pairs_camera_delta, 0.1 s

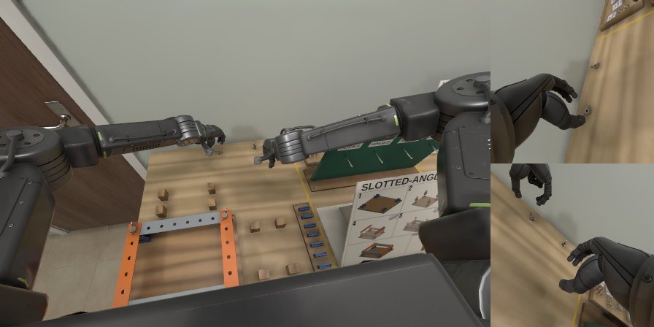R 80 -13 627, 0 58 82, -15 -81 57, 36, tips 12 15 104, 20 64 105, 5 64 105, -8 34 55, -18 33 50. L -111 -69 702, -6 47 88, -57 71 -41, 35, tips 13 -16 105, 20 -63 105, 5 -63 105, -9 -33 56, -18 -33 50. Base. Head -9 54. Camera 644, 0 -58 -81

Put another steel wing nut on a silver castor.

R: position x=+0 y=+0 z=+0 grip=-1 thumb thumb_x=+0 thumb_y=+0 thumb_z=+0 index index_x=+0 index_y=+0 index_z=+0 middle middle_x=+0 middle_y=+0 middle_z=+0 ring ring_x=+0 ring_y=+0 ring_z=-1 little little_x=+0 little_y=+0 little_z=+0 | L: position x=-1 y=+0 z=+14 rotation rx=+0.1 ry=+0.0 rz=+0.0 grip=+2 thumb thumb_x=+0 thumb_y=+0 thumb_z=+0 index index_x=+0 index_y=-1 index_z=+0 middle middle_x=+0 middle_y=+0 middle_z=+0 ring ring_x=+0 ring_y=+0 ring_z=+0 little little_x=+0 little_y=+1 little_z=+0 | base forward=+0 left=+0 turn_left=+0.0
